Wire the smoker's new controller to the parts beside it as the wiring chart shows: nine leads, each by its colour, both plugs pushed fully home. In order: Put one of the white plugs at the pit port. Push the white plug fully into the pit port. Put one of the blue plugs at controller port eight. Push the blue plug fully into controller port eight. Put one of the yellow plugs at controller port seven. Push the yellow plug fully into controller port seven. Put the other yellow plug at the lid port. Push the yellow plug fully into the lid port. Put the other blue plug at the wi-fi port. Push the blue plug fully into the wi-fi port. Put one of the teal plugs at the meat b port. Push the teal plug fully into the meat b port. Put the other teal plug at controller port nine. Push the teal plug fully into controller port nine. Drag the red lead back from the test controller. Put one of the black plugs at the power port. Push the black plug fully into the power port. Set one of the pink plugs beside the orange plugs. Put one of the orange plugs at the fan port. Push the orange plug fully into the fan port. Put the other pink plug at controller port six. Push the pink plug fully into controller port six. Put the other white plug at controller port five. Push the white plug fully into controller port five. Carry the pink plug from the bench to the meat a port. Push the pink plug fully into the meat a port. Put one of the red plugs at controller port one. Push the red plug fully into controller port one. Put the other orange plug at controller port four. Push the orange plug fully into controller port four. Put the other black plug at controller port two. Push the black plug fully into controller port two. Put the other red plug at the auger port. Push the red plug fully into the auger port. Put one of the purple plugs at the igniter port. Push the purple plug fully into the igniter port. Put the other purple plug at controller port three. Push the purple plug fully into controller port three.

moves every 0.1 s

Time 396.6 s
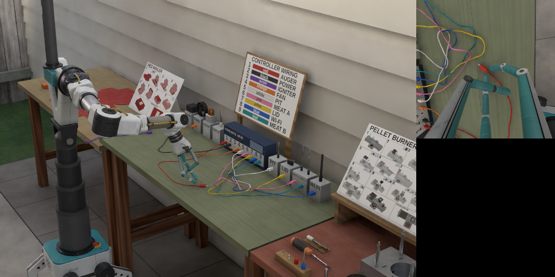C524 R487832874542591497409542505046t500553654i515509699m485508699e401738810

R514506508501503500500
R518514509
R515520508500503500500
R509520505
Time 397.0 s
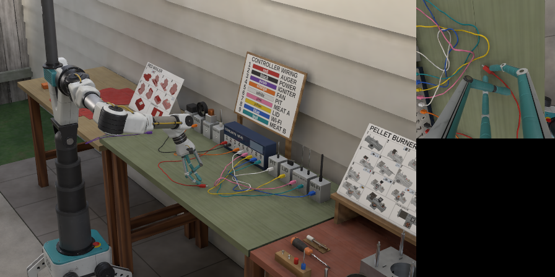C524 R491835876542591497409542508046t500553654i515509699m485508699e408737814

R503515503500501499500
R501508501
hold
hold
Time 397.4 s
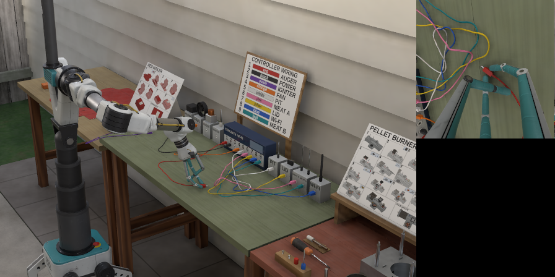C524 R493839876542591496410542509046t500553654i515509699m485508699e411736816

hold
hold
Ri495497501m505497501
hold
Ri494497501m506497501
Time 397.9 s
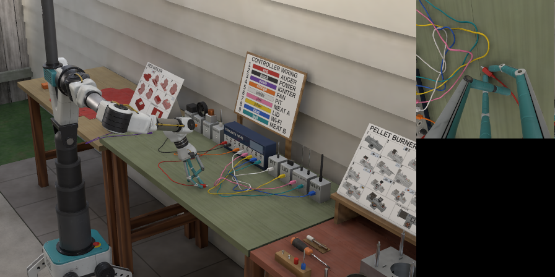C524 R493840876542591496410542508041t500553654i512507700m488506700e411736816

Ri493496499m507497499
Ri491496499m508497499
Ri489496497m510497498
Ri487497496m511498497
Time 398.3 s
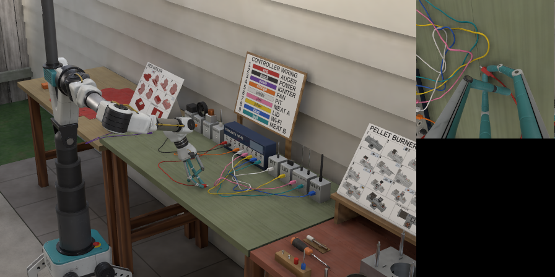C524 R493840876542591496410542508038t500553654i510504701m489504701e411736816

Ri485498496m514498496
Ri484500495m515499495
Ri484501495m516501495
hold
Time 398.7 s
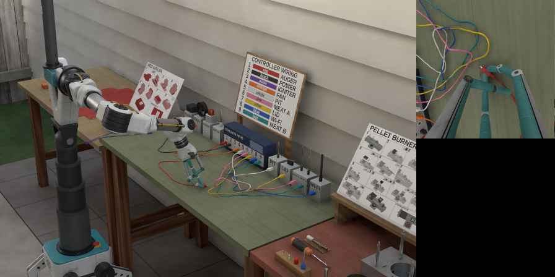C524 R493840876542591496410542508037t500553654i510505701m489505701e411736816

hold
hold
R496490501
R494479502
R491465506500498500500
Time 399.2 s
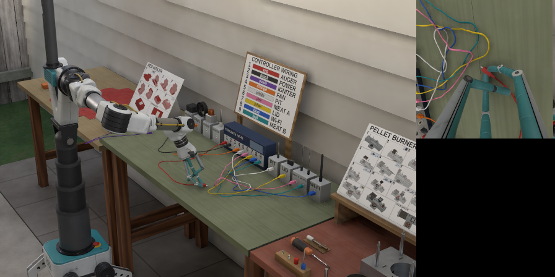C524 R492838876542591496410542508038t500553654i510506701m490506701e410736815

R489456513500496500500
R487455529500493500500
R487461545500491500500
R488473561500490500500
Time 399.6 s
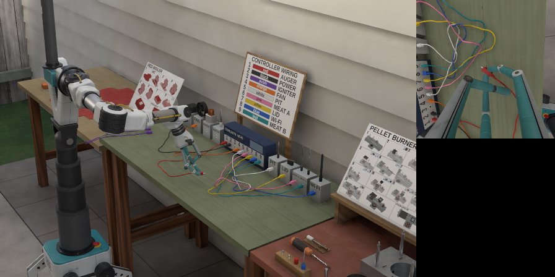C524 R489825883542591499410542503038t500553654i510506701m490506701e408736814

R490485570500489500500
R491494574500489500500e549485535
R491498575500489500500e551484542
R491499576500489500500e550482547
